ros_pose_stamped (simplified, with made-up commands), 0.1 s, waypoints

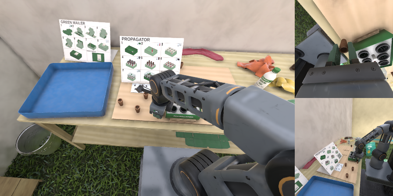R 286 135 73, 0 0 -100, 94 -35 0, 24. Base. Camera 13 171 553, 59 3 -81, 6 -100 0
pose: {position: {x: 0.2860, y: 0.1354, z: 0.0734}, orientation: {x: -0.821, y: -0.570, z: 0.001, w: 0.000}}
gripper: {position: 0.0240}
base: {forward: 0.0000, left: 0.0000, turn_left: 0.000}

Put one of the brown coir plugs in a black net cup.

pose: {position: {x: 0.2947, y: 0.0953, z: 0.1158}, orientation: {x: -0.825, y: -0.565, z: -0.001, w: 0.001}}
gripper: {position: 0.0232}
